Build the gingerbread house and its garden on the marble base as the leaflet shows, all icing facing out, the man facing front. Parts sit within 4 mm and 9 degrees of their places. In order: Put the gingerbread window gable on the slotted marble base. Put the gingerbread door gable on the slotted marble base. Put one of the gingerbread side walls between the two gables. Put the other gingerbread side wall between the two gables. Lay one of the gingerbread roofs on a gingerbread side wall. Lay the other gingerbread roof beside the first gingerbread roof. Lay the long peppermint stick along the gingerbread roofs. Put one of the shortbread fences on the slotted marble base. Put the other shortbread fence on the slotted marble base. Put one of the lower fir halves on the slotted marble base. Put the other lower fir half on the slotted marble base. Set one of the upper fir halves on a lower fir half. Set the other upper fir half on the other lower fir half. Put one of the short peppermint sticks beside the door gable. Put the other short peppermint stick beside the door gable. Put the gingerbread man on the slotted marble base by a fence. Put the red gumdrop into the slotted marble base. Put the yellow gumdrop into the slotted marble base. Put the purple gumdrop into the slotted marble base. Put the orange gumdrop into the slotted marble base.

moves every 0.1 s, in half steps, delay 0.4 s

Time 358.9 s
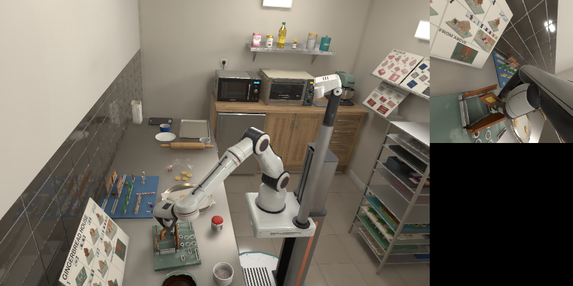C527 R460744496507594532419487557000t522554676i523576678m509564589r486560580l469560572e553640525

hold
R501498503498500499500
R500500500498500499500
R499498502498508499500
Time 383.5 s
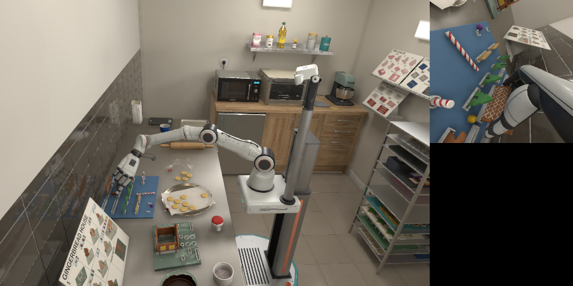C527 R374759595442581495510501400091t521490676i521643678m509562605r486557594l470555585e503677619

Rt500502501i500505499
Rt500505501i500501500m500500498r499501498l500500498
Rt500508501i500495501m500499495r500500496l501500496
Rt500509501i500493501r500500496
R503496499t500508501m500500495r500500496l501501496
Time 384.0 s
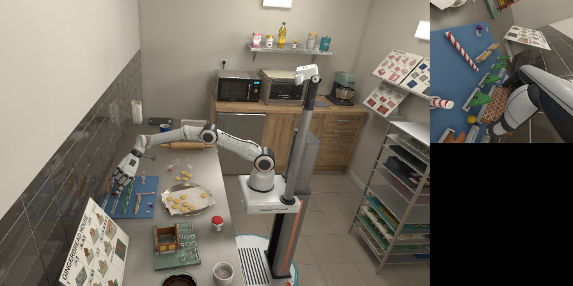C527 R374759595442581495510500401083t521495676i521636680m509562605r486557594l470555585e503677619

R503478499t500508501i500494501m500500495r500500496l501501496
R503456499t500508501r500500496
R508440490501504498500i500493501m500500496r500501496l500501497
R516434476500508494500m500500496r499501496l500501497
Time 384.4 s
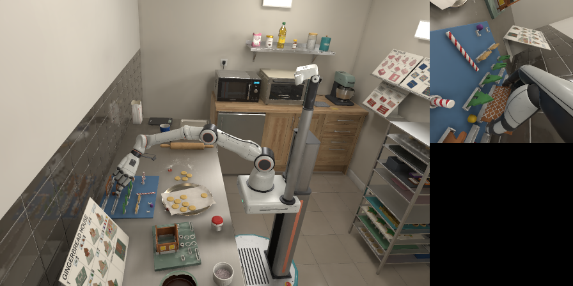C527 R374759595442581495510501400079t521498677i521637680m509561601r486557590l470556581e503677619

R528434451499516491500
R538444431501524487500t500508501m500501496r499501496l500501497
R551454415500528483500
R560462414500530483500
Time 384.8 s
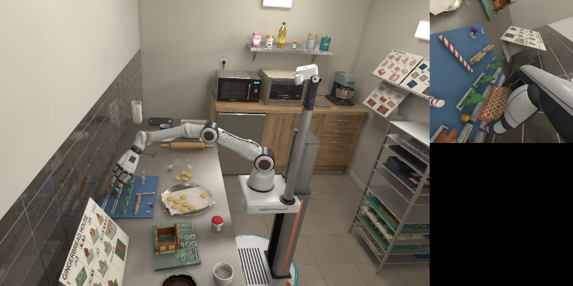C527 R375750594443582496508500400079t521499677i521637679m509562595r486557585l470557577e506670617

R563470418498532484500m500501498r500502499l500501499
R563470418496532483500
R564472416495532481500
R562474419494530483500r500502499
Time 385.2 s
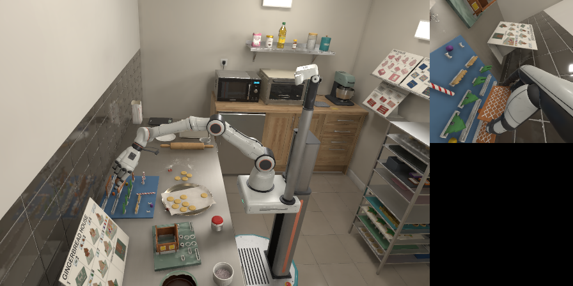C527 R383740581450586504492500400079t521499677i521637679m509563591r486558581l469558574e513657610

R564474420493532484500
R566472421493532484500
R567474419491532484500
R566476421490532483500
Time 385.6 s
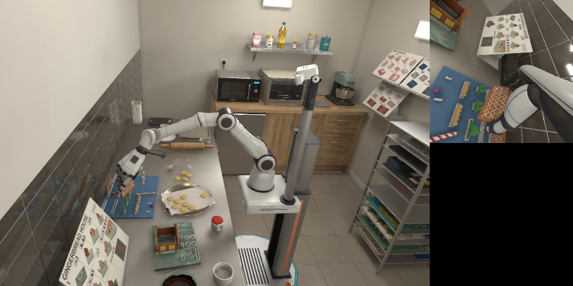C527 R398734561466593513465500406079t521499677i521637679m509564589r486560580l469559573e527642599

R565476425489532485500
R565476425488532487500
R567478423488532487500
R566482425488532487500
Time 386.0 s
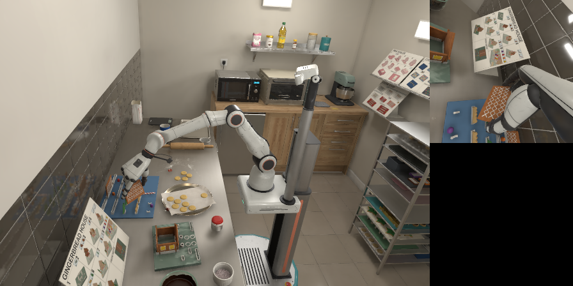C527 R413729543480597514443500418079t521499677i521637679m509564589r486561580l469559573e537636593

R570488422486532488500
R570490422485532490500
R571498425485532490500
R571504425484530491500
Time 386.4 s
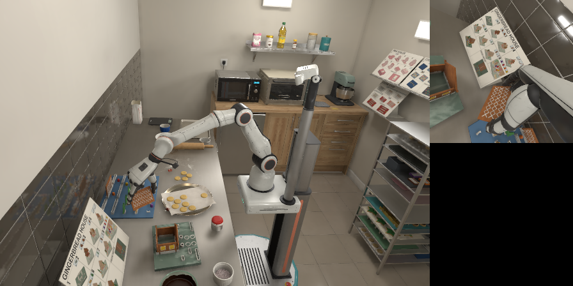C527 R428725526493599508425500434079t521499677i521637679m509564589r486561580l469559573e545632588

R570518427486528492500
R569528431485528494500
R566548438487524495500
R559560450491518496500
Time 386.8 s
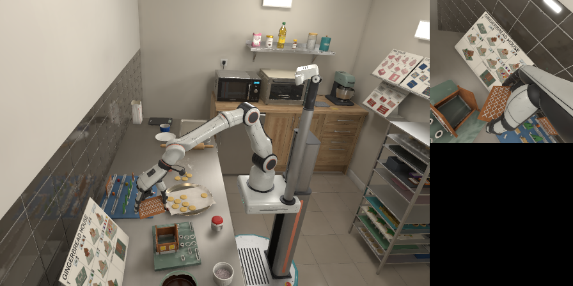C527 R441724511501600499413500452079t521499677i521637679m509564589r486561580l469559573e551630585

R541562467494510498500
R525550482496504499500
R511528494
hold
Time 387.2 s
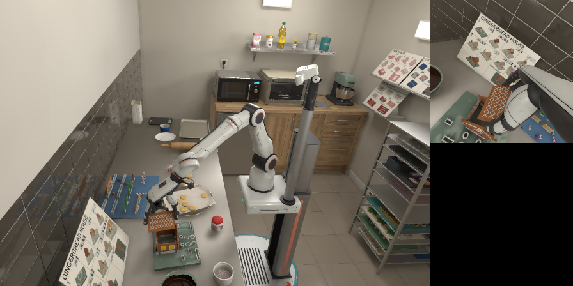C527 R456730494504599488405500470079t521499677i521637679m509564589r486561580l469559573e556629581

hold
hold
hold
hold
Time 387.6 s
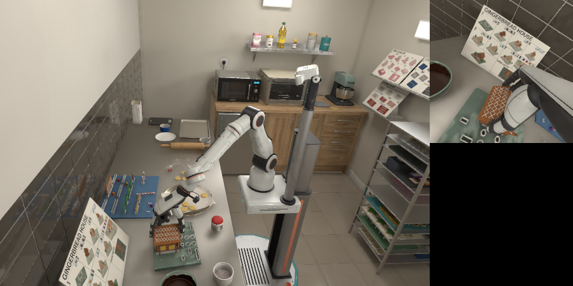C527 R462742489504599485403501475079t521499677i521637679m509564589r486561580l469559573e555631577

R502498505500502500500
hold
hold
R501496503
hold
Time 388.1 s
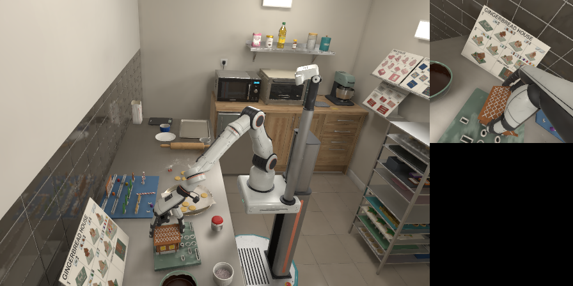C527 R462742489504599485403501475079t521499677i521637679m509564589r486561580l469559573e555631577

hold
R500500504502500501500
R501504507506500502500
R503508510
R502510512502500501500
R501508509
R501502503
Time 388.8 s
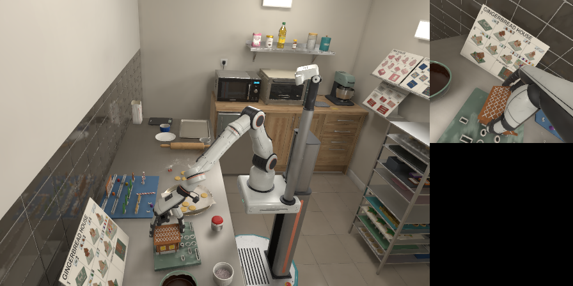C527 R462742489504599486403501476079t521499677i521637679m509564589r486561580l469559573e555631577

hold
R502498501
hold
hold
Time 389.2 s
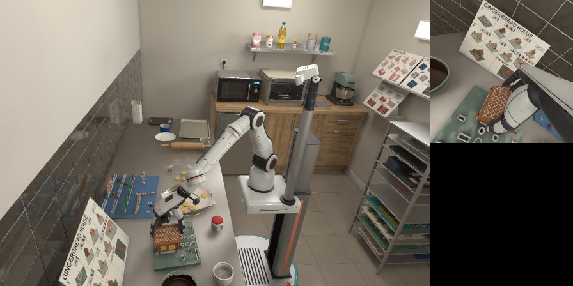C527 R462744491504599488403500476079t521499677i521637679m509564589r486561580l469559573e555631576

R501498503t500506500i501494501
Rt500502500i500498500
Rt500499500i500501500
Rt500499500i499502500
Rt500498500
Ri500501500
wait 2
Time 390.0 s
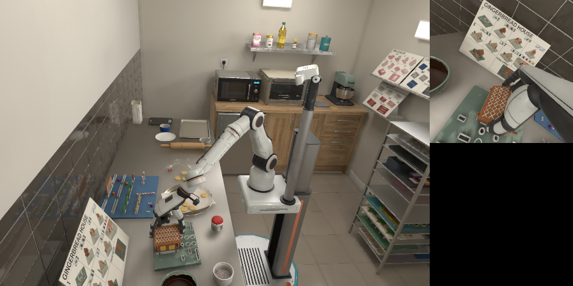C527 R462744491503599488403500476081t521498677i522637679m509564589r486561580l469559573e554632576

Rt500496500i500501500m500499507r500497504l501497504
Rt500495500m500499508r500497509l500498504
Ri500501500m500499508r500499507l501497508
Ri500501500m500500509r500499504
R501494503m500500508r500500503l501500504
R501478503l501500503
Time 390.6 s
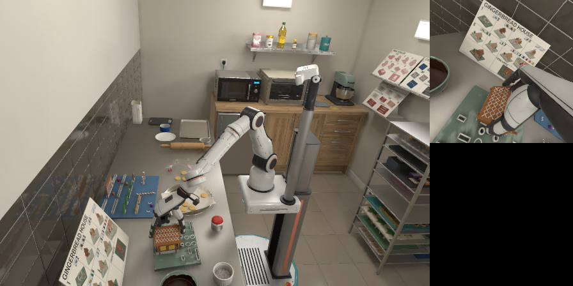C527 R462744491503599488403500476085t521495677i521640679m509563590r486560580l469559573e554632576

R503458503m500500503r500500503
R502442505r500500503l500500502
R498440510500502500500r500500503l500500502
R487454523498510499500
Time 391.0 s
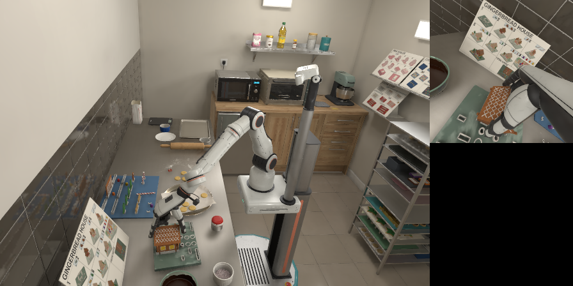C527 R461744491503599488403500476089t521491677i521641678m509562602r486558588l470556581e554632576

R472470538496516500500r500499502
R453486559492524499500
R436490574490532498500
R431492580492534499500
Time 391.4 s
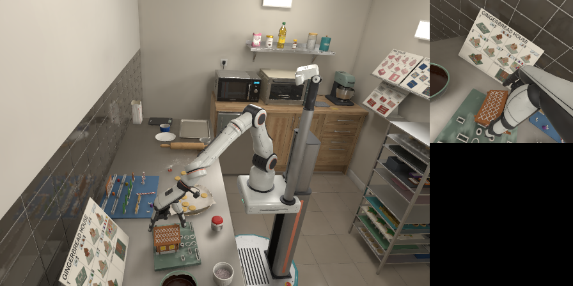C527 R461734492503599488403500476089t521491677i521642678m509562605r486558592l470556584e557629579

R429494581491534501500
R429496581490534503500
R431498580492534503500
R432498578492534503500
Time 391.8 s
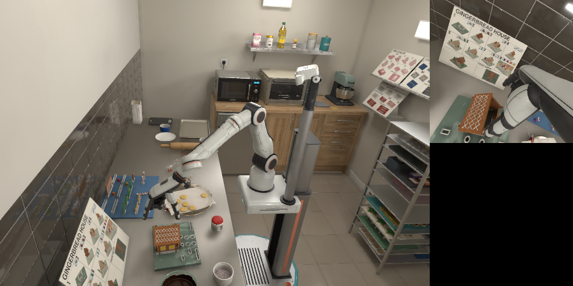C527 R451730503501598482400500494089t521491677i521642678m509562605r486557594l470556585e557628583

R429500579491536505500
R429500581491536505500
R432500578493534506500
R431498580493536508500
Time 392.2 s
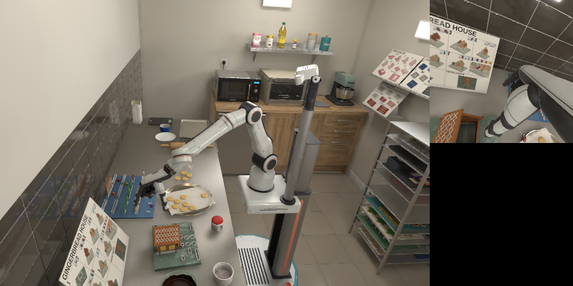C527 R435729520496597475402501520089t521491677i521642678m509562605r486557594l470556585e552629586

R431500580493536508500
R432502578493536508500
R430502578494536509500
R431504576494536509500
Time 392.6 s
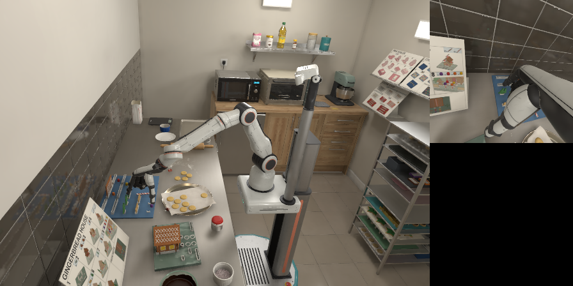C527 R419729537486595470410501544089t521491677i521642678m509562605r486557594l470556585e546632588

R431506576494536509500
R432508574496536511500
R431510571496536511500
R431512571496536511500
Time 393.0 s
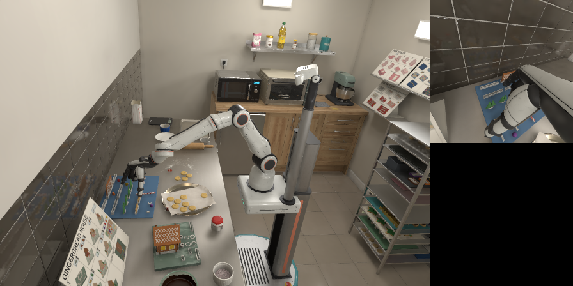C527 R403729554474592470425501566089t521491677i521642678m509562605r486557594l470556585e538636589

R431516569497536512500
R432522568497536512500
R434528564497536512500
R437536556499534513500
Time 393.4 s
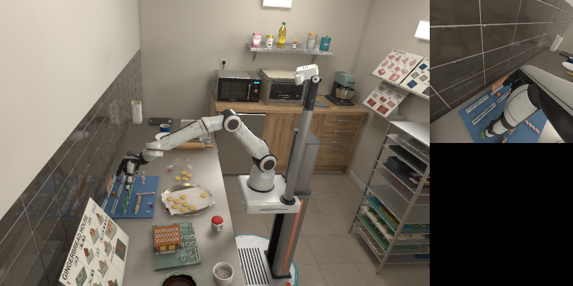C527 R384732572460588475448501585089t521491677i521642678m509562605r486557594l470556585e525647590

R441544550500532511500t500499500i500501500
R454550533501526509500
R470550516501520509500
R487534506
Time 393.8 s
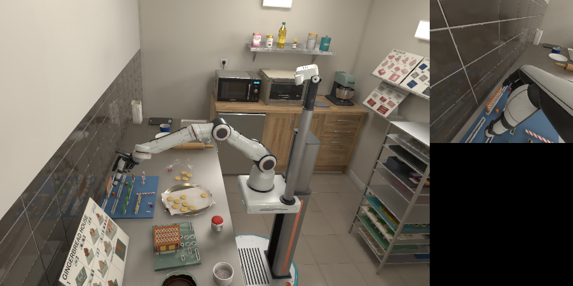C527 R369737587448584485472501596089t521491677i521642678m509562605r486557594l470556585e512663590

hold
R502496501
hold
hold
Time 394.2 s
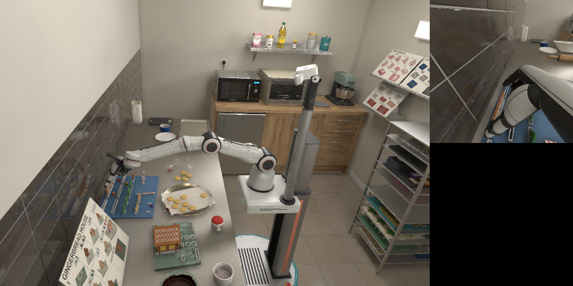C527 R360746594442581493489500599090t521490677i521641678m509562605r486557594l470556585e505679589

hold
hold
R504500500
hold
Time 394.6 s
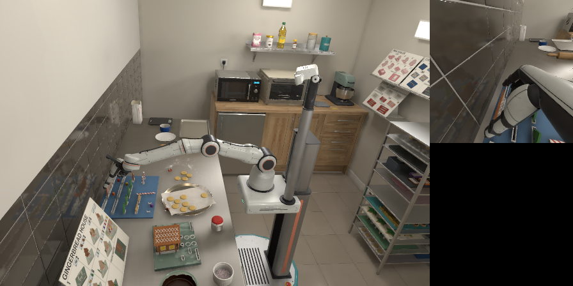C527 R359747594441581494490500599090t521490677i521641679m509562605r486557594l470556585e504681588

hold
hold
R501520503
R503544503
R503554503
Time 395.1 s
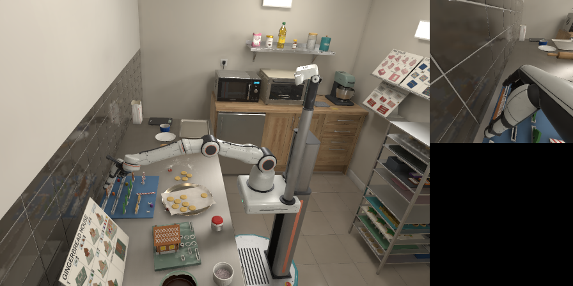C527 R359748594441581494490500599090t521490677i521641679m509562605r486557594l470556585e504680588

R502542501
R504522501
hold
R502496501
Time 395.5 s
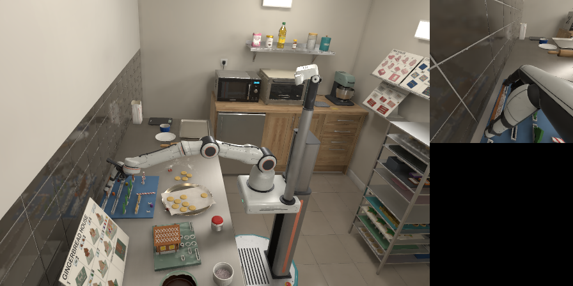C527 R360754594441581494490500599090t521490677i521641679m509562605r486557594l470556585e503683588

Rt500502500i500499500
Rt500504500i500497500
Ri500498499
Rt500504500i500504499
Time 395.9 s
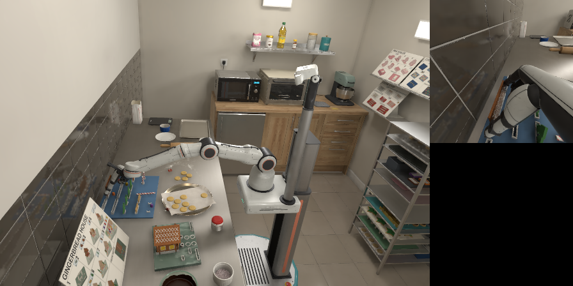C527 R359759594441581494490499599090t521490677i521641679m509562605r486557594l470556585e503685588

Rt500501500i500508498
Rt500503501i500504499m500500499r500500499
Rt500506501i500497500m500500496r500500496l500500497
Rt500509502i500492502m500499495l501501496
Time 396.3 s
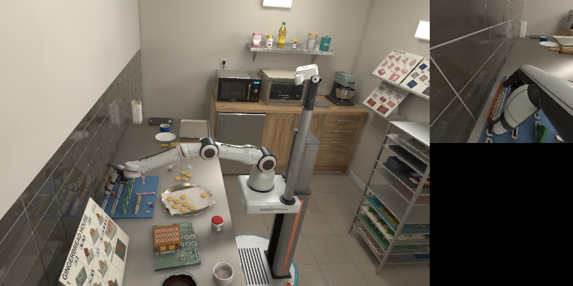C527 R359759594441581494490499599083t521494677i521635680m509562605r486557594l470556585e503685588

Rt500509501m500500495r500500496
Rm500500495r500500496l501501496
R502494501m500500496r500500496
R503476503m500500496r500500496l501501497
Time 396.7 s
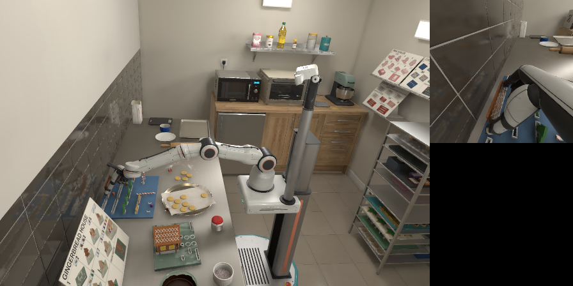C527 R359759594441581494490500599081t521496677i521636680m509562603r486557592l470556583e503685588

R504456501t500507501m500500496r499501496l500501497
R505440498501492496500
R509438493502482490500m500500496r499501496l500501497
R513442488503474488500
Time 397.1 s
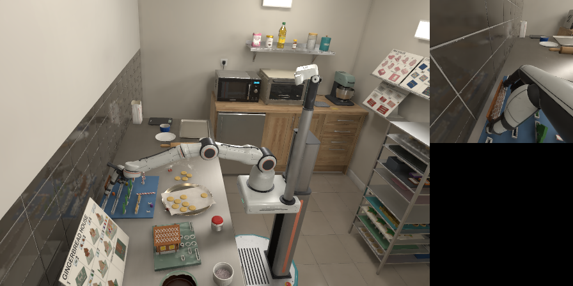C527 R359758594441581494490500599080t521498677i521636680m509562597r486557587l470557578e503685588

R521452480503468486500t501506501m500501497r500501497l500501497
R533468470504466484500
R546476460504466484500m500502498r500502499
R558482452506466485500
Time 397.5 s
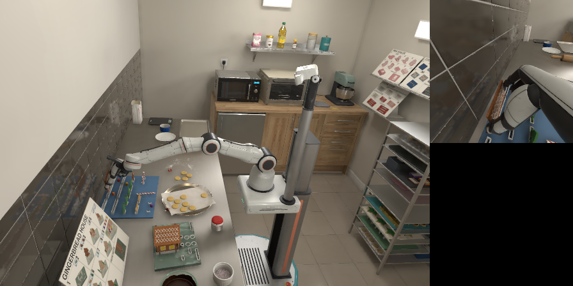C527 R361746592445583490481499598080t521498678i521636680m509562592r486558582l469559575e505678589

R565484446506466485500r499502499
R568486443506466485500
R569488439508466486500
R575490437510466487500
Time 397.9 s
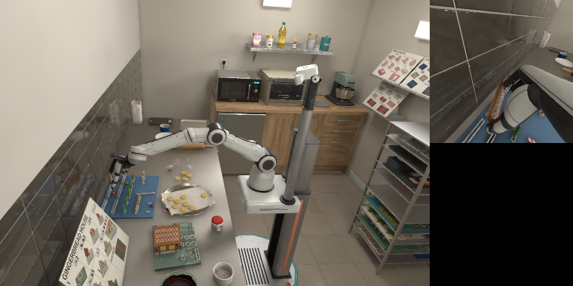C527 R369741584459589481457499590081t521498678i521636680m509564590r486559580l469559573e511663591

R575490437510466487500
R578490434510466487500
R578492434511466489500
R581494433511466489500
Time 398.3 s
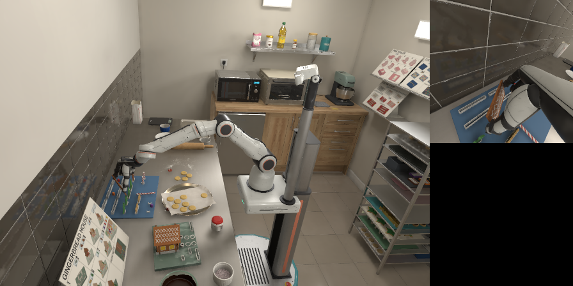C527 R384738571473594479435498576081t521498678i521636680m509564589r485560580l469559572e521650590

R581494431513466490500
R580496429513466490500
R579496431513466490500
R579498431514466493500
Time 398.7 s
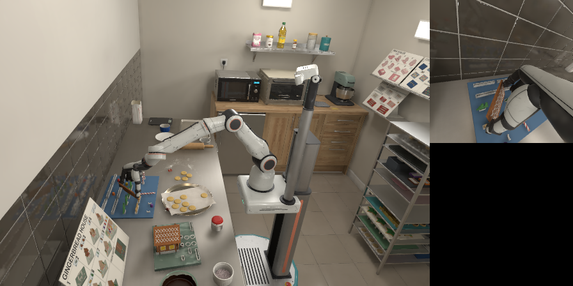C527 R402737556485597482418498556081t521498678i521636680m509564589r485560580l469559572e531641588

R582498429513466494500
R580500429513466494500
R580500429515466495500
R579504431515466495500
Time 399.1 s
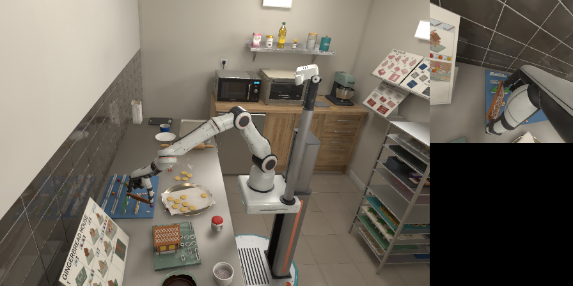C527 R420737541495599490406498534081t521498678i521636680m509564589r485560580l469559572e540636585

R578506428514466497500
R578510428513466499500
R575512431513466499500
R562512441511472500500
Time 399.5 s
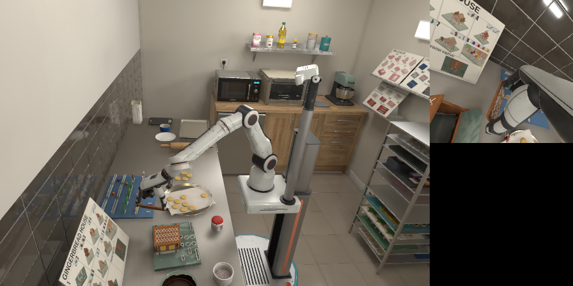C527 R439738524498600503400498505081t521498678i521636680m509564589r485560580l469559572e550631582

R543508457506480500500
R523504479503490499500
R508500497
hold
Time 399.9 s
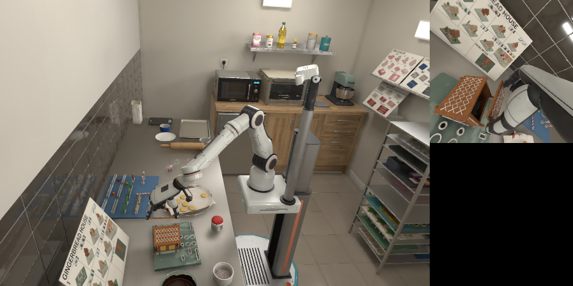C527 R455740509496599514402499480081t521498678i521636680m509564589r485560580l469559572e555631577

hold
hold
Rt499507501r500501499
hold
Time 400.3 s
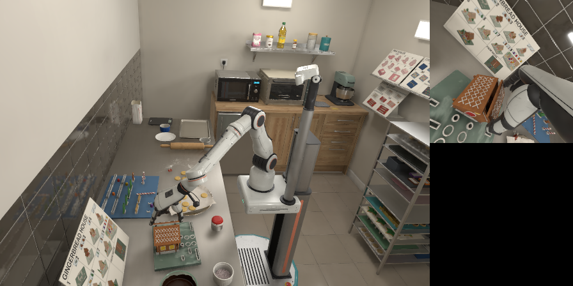C527 R458741506495599515403499476081t521498678i521636680m509564589r485560580l469559572e556631576

R500496504
hold
hold
hold
R502498501496500499500
